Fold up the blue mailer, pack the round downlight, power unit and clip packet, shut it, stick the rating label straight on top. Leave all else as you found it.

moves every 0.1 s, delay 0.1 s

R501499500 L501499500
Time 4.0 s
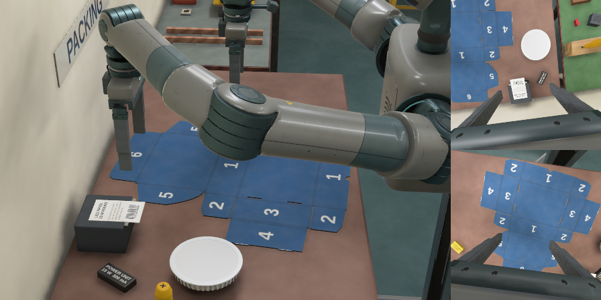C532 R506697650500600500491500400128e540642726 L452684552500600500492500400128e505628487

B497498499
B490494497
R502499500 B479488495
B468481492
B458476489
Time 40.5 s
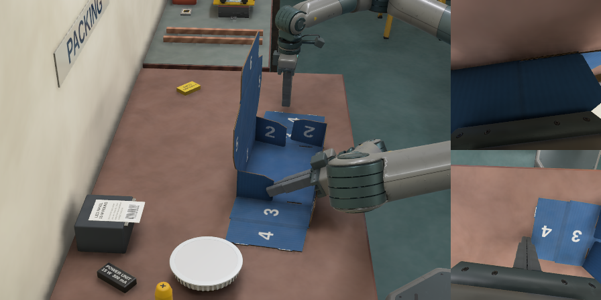C532 R544749713499600499481499402000e615677759 L525744600414548517481500402002e559678514

hold
hold
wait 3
R498500499
hold
R498500499
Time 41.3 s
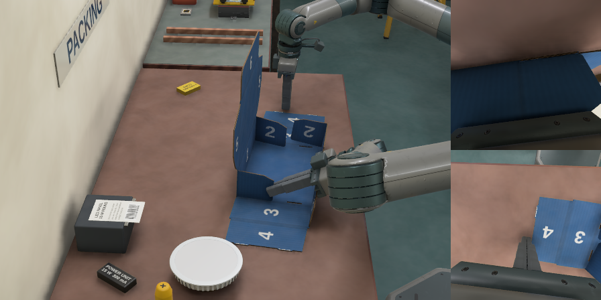C532 R544750713499600500481500402000e615677759 L525744600414548517481500402002e559678514

hold
hold
R501504499
R502509499
R501509495
R499505490
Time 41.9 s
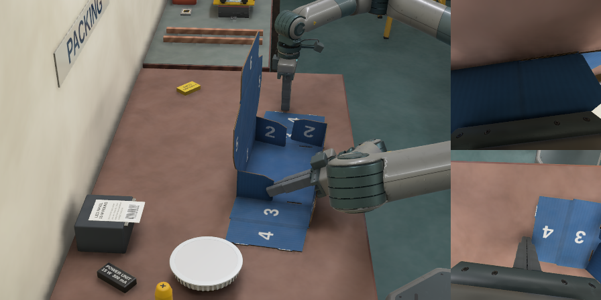C532 R544751713499600500481500402000e615679759 L525744600414548517481500402002e559678514

R498499489497500500500 L500514499500499501500
R498496491494500501500
R499491492488500502500
R499487491484499503500
R499484490480499504500
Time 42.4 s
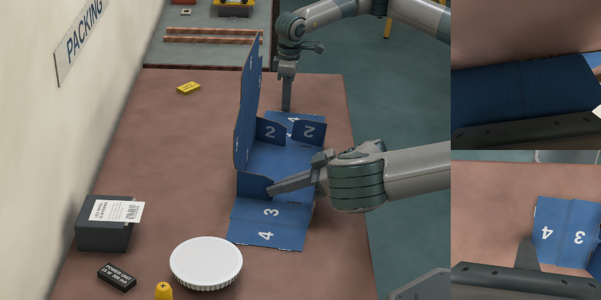C532 R544751712498600494480494402000e618680761 L525744600414548517481500402002e559678514

R498481488477499504500
R497479484475499505500
R497478480474499505500e520511513
R495481474474499505500
R494485467473499505500
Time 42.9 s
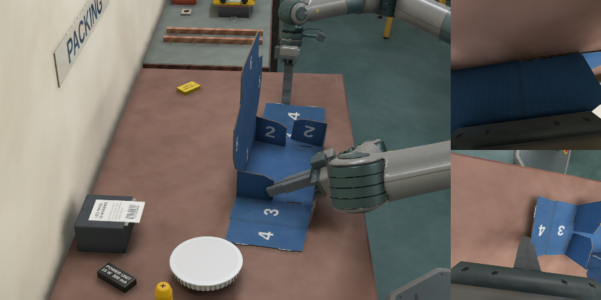C532 R543744710493594468482467407000e625683766 L525744600414548517481500402002e559678514

R492492458473499505500
R491501452473499505500
R492518456479499504500
R494522471486500503500
R497526483498500500500
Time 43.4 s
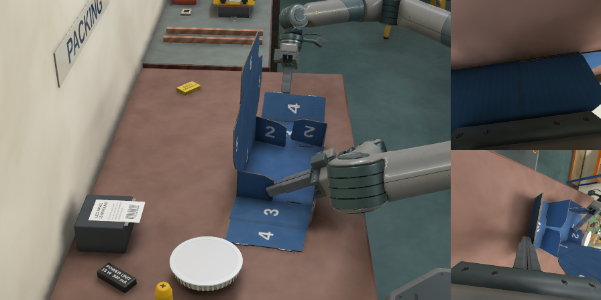C532 R540742695487576436486435426000e628694768 L525744600414548517481500402002e559678514

R498525488509500498500
R499519492517499496500e481487489
R500512495519499496500e479481488
R500504497513500497500e484483491
R500496495504500499500
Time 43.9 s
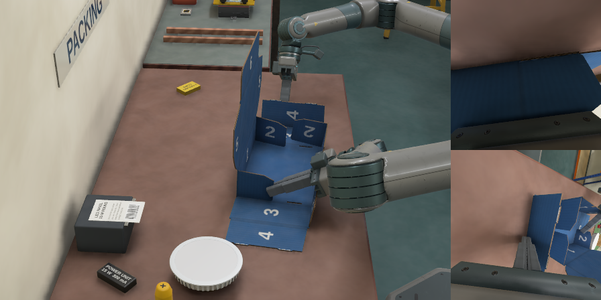C532 R540748692489582444485443419000e624692765 L525744600414548517481500402002e559678514

R498485492495500501500
R497475487488500503500
R495473485483502506500
R494477485482505510530
R491483483485509513500
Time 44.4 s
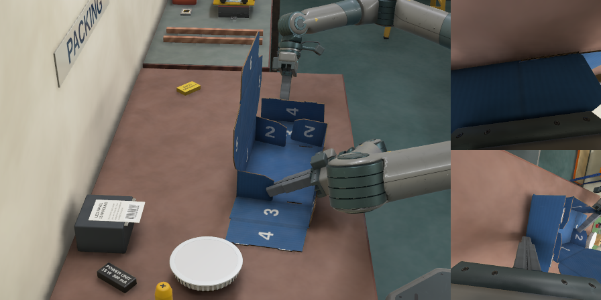C532 R539742689486578438485437424000e626692767 L525744600414548517481500402002e559678514

R489486480489512516540
R486488475496515516520
R483489472503517516507
R482490472510517514500e493475498
R482491474515516513505e482471492
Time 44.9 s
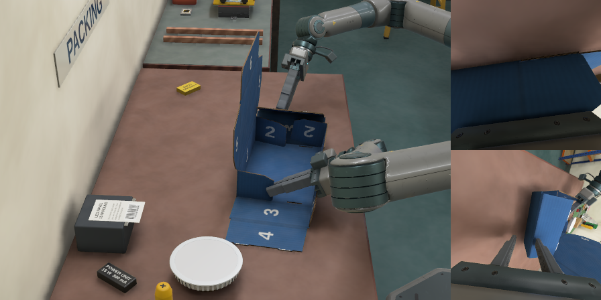C532 R537735681460566436488427432053e633692770 L525744600414548517481500402002e559678514

R483492478518514511500e475471487
R486490480520512509500
R488490480520510507500
R489492481519508505500
R492495486514505503500
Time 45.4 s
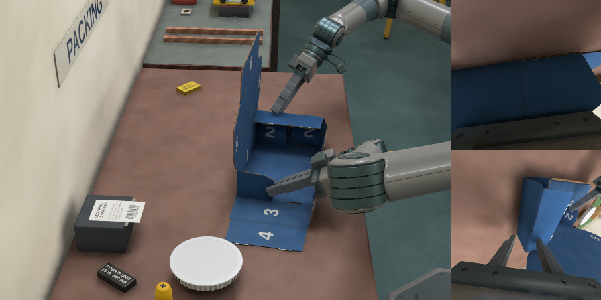C532 R532731671443572460486443419058e621681764 L525744600414548517481500402002e559678514

hold
R496500496
hold
hold
hold
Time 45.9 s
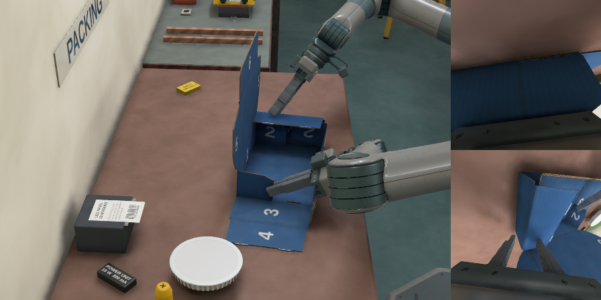C532 R531730669440574469484451415057e617679761 L525744600414548517481500402002e559678514

R496502493507502501500 L500510499e497506505
R494503487513502501500 L500507499e497502505
R493505485518503502500 L500503499
R494509486520503502500 L500500499500500500500
R496512492522503503497
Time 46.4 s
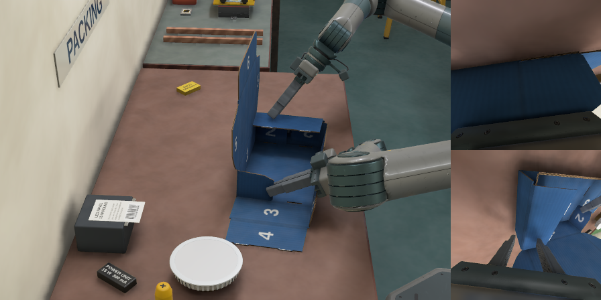C532 R529730666439576479483462409058e608675753 L525744600414548517481500402002e559677515

R498514496523503504500 L501500499
R498515499525502504500
R498517501525502505500
R498520503525501506500
R499523505524501507495
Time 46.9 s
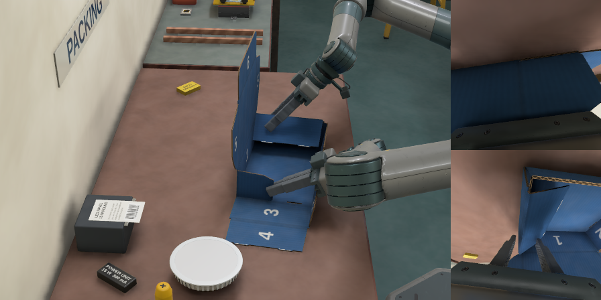C532 R528736664434575506481491402054e596672739 L525744600414548517481500402002e559676515

R500526506522500508500e476508465 L501500499
R500527506520500508496
R501525507514500505500
R501523508507500501494
R501520509500500498500
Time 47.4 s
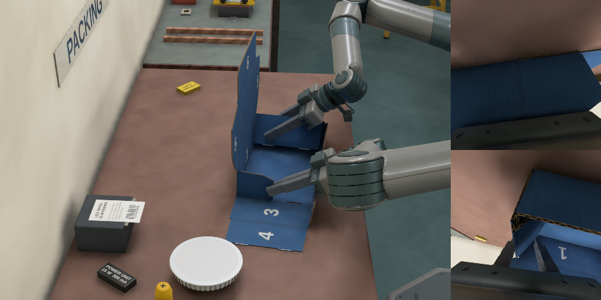C532 R528741665424561523481513403044e589674729 L525744599414549517481500402002e559676515

R501517509495501498490
R501514508493501498490
R501512508493502499490
R501510508494502499490
R501508508495502499490
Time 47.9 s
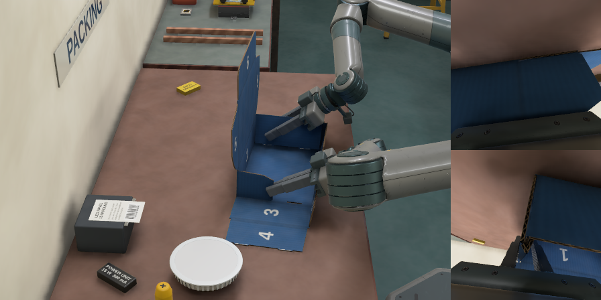C532 R528743666424563516483504402028e593676735 L525744599414549517481500402002e559676515

R501507507497502499486
R500507505499501499490
R500507503500501499492
hold
hold
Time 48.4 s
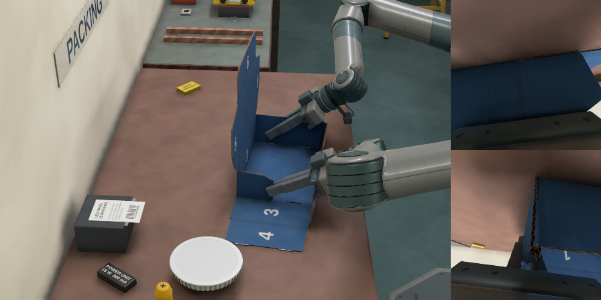C532 R528744667423563514481500402014e594678737 L525744599414549517481500402002e559676515

R500507502
R499511502500500501500
R498516502500500503497
R498520501501500504500
R497524501501500505500
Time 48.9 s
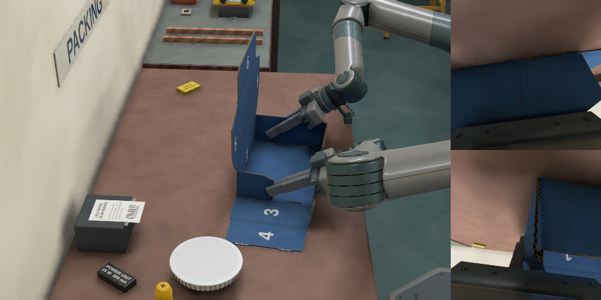C532 R528744668423562515481500402009e594678738 L525744599414549517481500402002e559676515

R497526501501500505500
R497528501
hold
hold
hold
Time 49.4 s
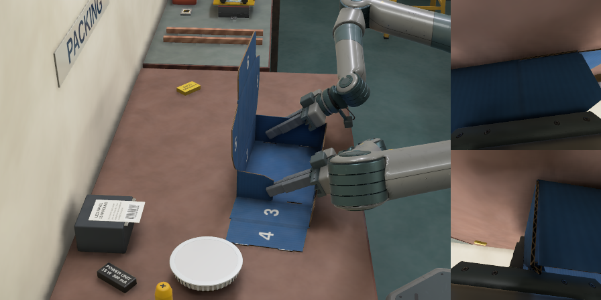C532 R528744668421559516481500402009e594680737 L525744599414549517481500402002e559676515

R499501500500500500500 L499501500500500500500
hold
L499501500
hold
hold
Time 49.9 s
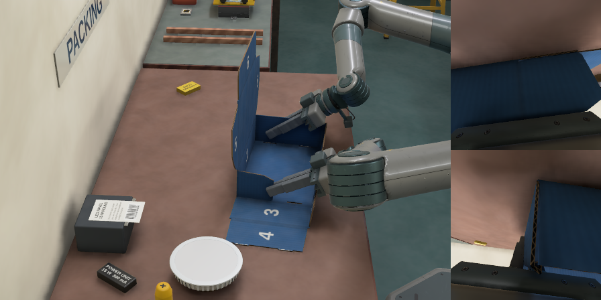C532 R528744668421559516481500402009e594680737 L525744599415549517481500402002e559676514

R500504501499500496540
R501506502498500493497
R501507503498500493497
R500504503499500496497
hold
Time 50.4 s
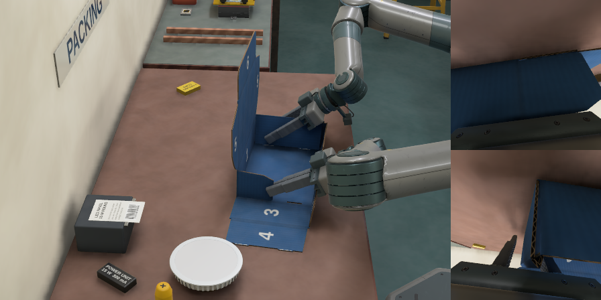C532 R528746668425564514481499402049e595679738 L525744599415549517481500402002e559676514

hold
R500500502500500500497
hold
R500500501500500500497
hold
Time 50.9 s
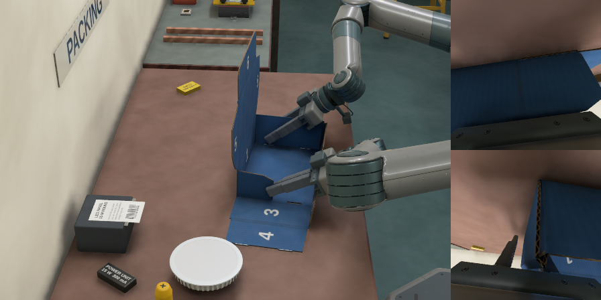C532 R528746668425565513482499402040e595679739 L525744599415549517480500402002e559676514

R500499501501501500497
hold
R500499501500501501497
R500499501500500501500
R500499502500500501497
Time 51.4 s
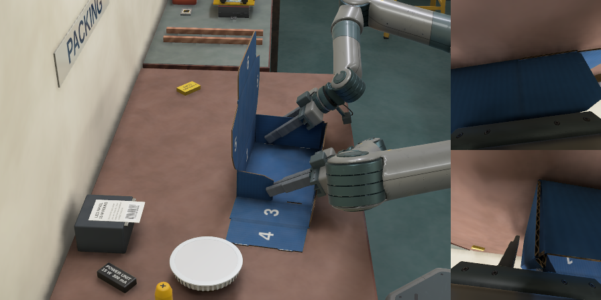C532 R528746668426565514481500402035e595679738 L525744599415549517480500402002e559676514

hold
R501499502500500500497
hold
R501499501500500501497
hold
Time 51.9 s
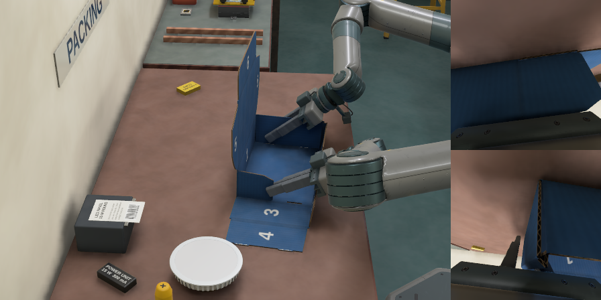C532 R528746668426565514481499402029e595679739 L525744599415549517480500402002e559676514

R500499501501501501497
hold
R500499501500501500497
R500499501500500501500
R500499501500500501497
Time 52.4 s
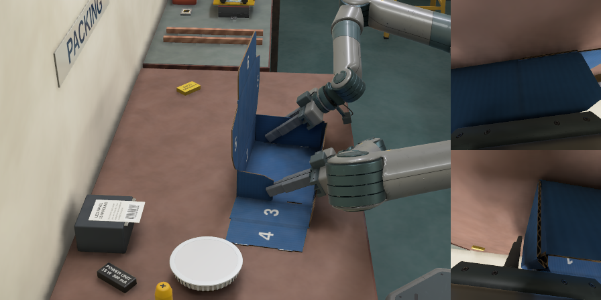C532 R528746668426566514481499402021e595679738 L525744599415549517480500402002e559676514

hold
R500499502501501501497
hold
R500499502501501501497
hold
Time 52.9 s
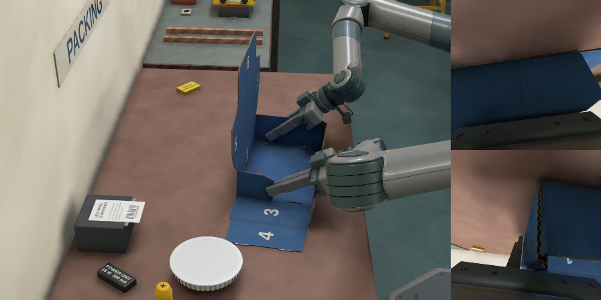C532 R528746668426565514481499402016e595679738 L525744599415549517480500402002e559676514

R500499502500500501497
hold
R501499502501500501497
hold
R501498501500500501500
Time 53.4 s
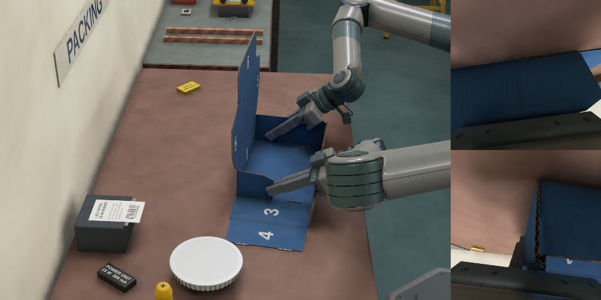C532 R528746668426565514481500402009e595679738 L525744600415549517480500402002e559676515

R501499501
R500501501
R500503501500500502500
R500505501500500503500
R499507501500499504500
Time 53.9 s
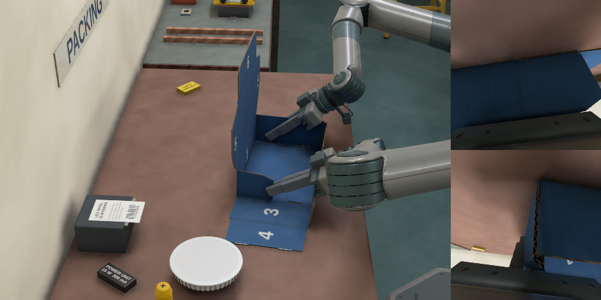C532 R528746668426565515481500402009e594679738 L525744600415549517480500402002e559676514

hold
hold
hold
hold
R499510501500499504500
R499512501501499505500
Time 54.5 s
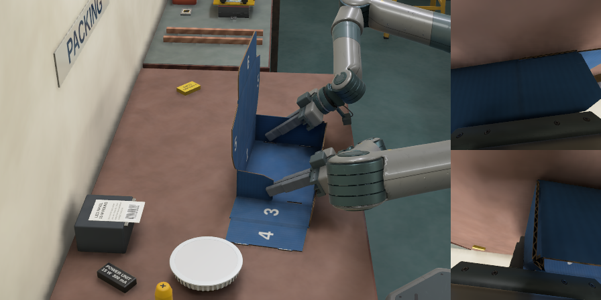C532 R528746668425565515480500402009e594679738 L525744600415549517480500402002e559676514

R499515501501499506500
R499517501501499507500
R498519501501499507496
R498520502501499507508
hold
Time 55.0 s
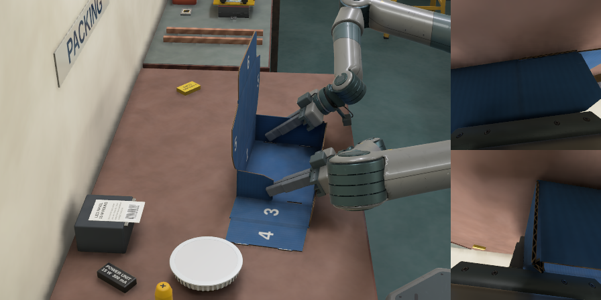C532 R528746668425564515480500402009e594680738 L525744600415549517480500402002e559676514

hold
hold
hold
hold
R499520501
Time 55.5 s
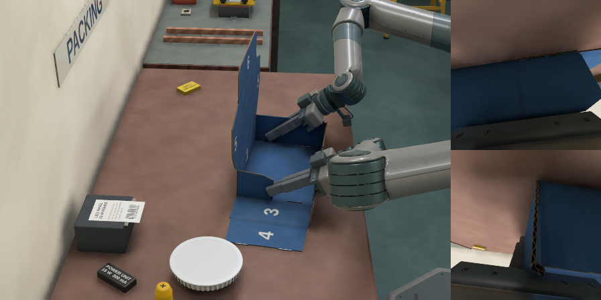C532 R528747668424563515480500402009e594680738 L525744600415549517480500402002e559676514

R499521501
R498522501501499507500
hold
hold
hold
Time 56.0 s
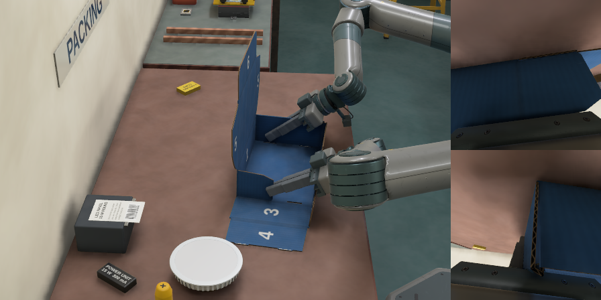C532 R528747668424563515480500402009e594681738 L525744600415549517480500402002e559676514

hold
hold
hold
hold
hold
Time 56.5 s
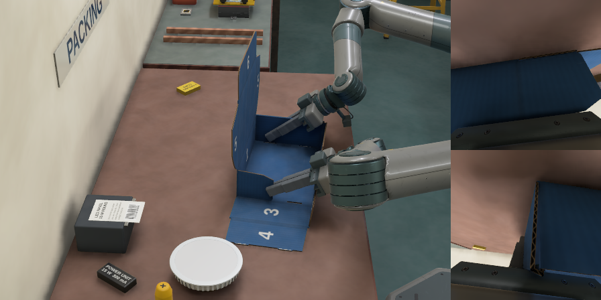C532 R528747668424563515480499402009e594681738 L525744600415549517480500402002e559676514

hold
hold
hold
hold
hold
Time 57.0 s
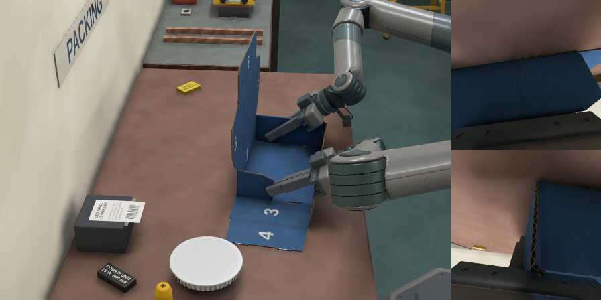C532 R528747668424564515480499402009e594681738 L525744600415549517480500402002e559676514

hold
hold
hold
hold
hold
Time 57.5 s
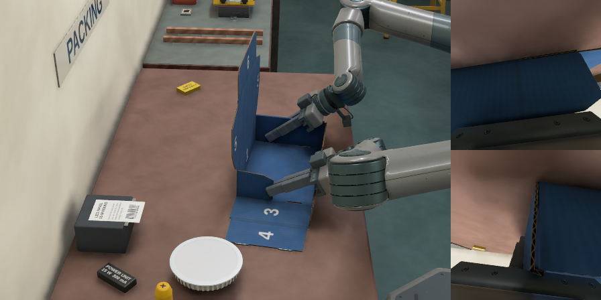C532 R528747668424564515480499402009e594681738 L525744600415549517480500402002e559676514

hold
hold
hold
R499516501502499506505
R499513501501499505500
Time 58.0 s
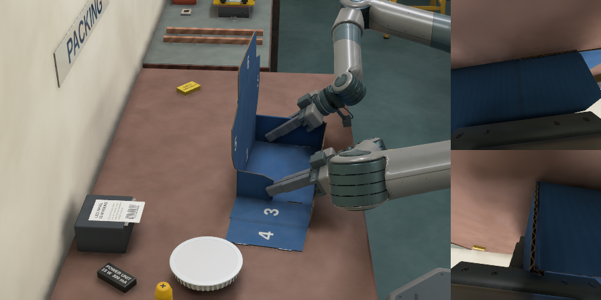C532 R528747668424564515480499402009e594681738 L525744600415549517480500402002e559676514

R499512501501499504500
hold
R499514501501499505500
R498516501501499506500
R498518501501499507500
R498519501
R498519501502499508500
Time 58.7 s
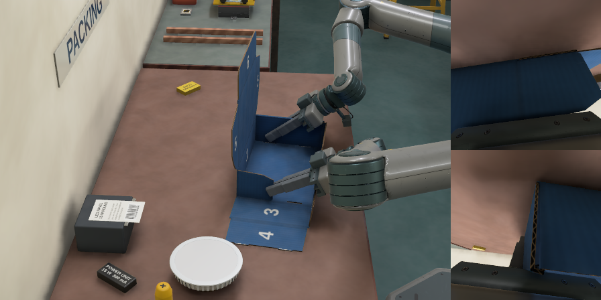C532 R528747668425564515480500402009e594681738 L525744600415549517480500402002e559676514

hold
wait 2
R499520502
R499520503502499508510
R499521503502499508503
R500522504
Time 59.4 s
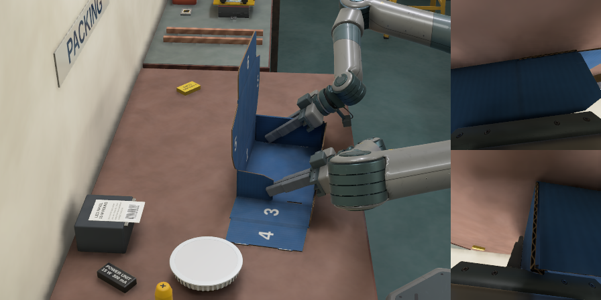C532 R528747668424564514481499402019e594681738 L525744600415549517480500402002e559676514

R499523505503500509500
R499524504
hold
hold
hold
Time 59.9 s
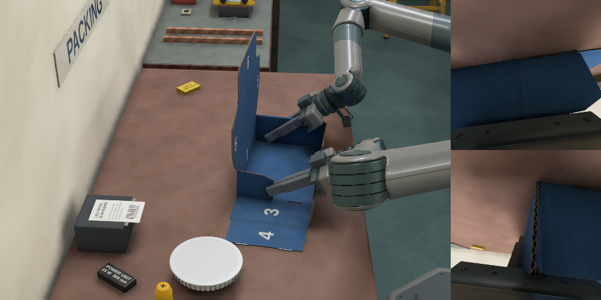C532 R528747668423563514482499402013e595681738 L525744600415549517480500402002e559676514

hold
R501526505502501508500
hold
hold
R501526505
